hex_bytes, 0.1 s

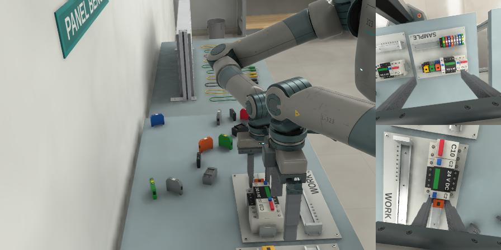R 168 765 1039, 0 100 0, -100 0 0, 37. L 163 587 692, -1 100 0, 0 0 -100, 128. Base. Camera 834, -3 47 88, 100 6 0

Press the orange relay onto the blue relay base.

7FF8037F080080080067E800800800800800800000800800800
